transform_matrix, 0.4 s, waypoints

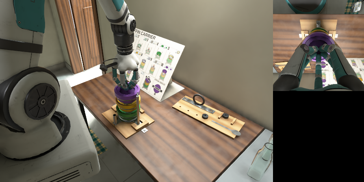R 390 262 939, 0 0 -100, 67 75 0, 13, tips 0 -14 146, 15 -4 146, 9 12 147, -8 12 146, -13 -4 146. Base. Camera 132 -368 1384, 35 74 -57, 89 -45 -3
matrix: -0.746 0.666 -0.003 0.390 0.666 0.746 0.000 0.262 0.002 -0.001 -1.000 0.939; gripper: 0.013; thumb: 0.000 -0.014 0.146; index: 0.015 -0.004 0.146; middle: 0.009 0.012 0.147; ring: -0.008 0.012 0.146; little: -0.013 -0.004 0.146
base: 0.000 0.000 0.000

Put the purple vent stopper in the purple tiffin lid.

matrix: -0.746 0.666 0.000 0.389 0.666 0.746 0.002 0.262 0.002 0.002 -1.000 0.923; gripper: 0.000; thumb: 0.000 -0.010 0.144; index: 0.009 -0.003 0.143; middle: 0.005 0.007 0.143; ring: -0.005 0.007 0.143; little: -0.008 -0.003 0.144
